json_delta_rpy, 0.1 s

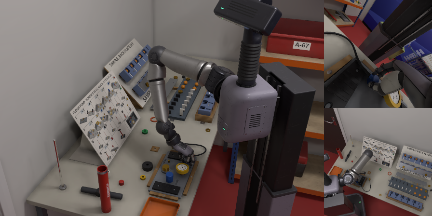R 184 -190 35, -3 -2 -100, -77 64 1, 16, tips 14 25 104, 21 54 105, 5 54 105, -8 36 47. Base. Camera 654 1021 1126, -24 -81 -53, -96 28 0

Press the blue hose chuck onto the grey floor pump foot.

{"arm": {"grip": 0.25, "thumb": {"thumb_x": 0.1, "thumb_y": -1.8, "thumb_z": 0.2}, "index": {"index_x": 0.0, "index_y": 1.7, "index_z": 0.1}, "middle": {"middle_x": -0.1, "middle_y": 1.5, "middle_z": 0.2}}}
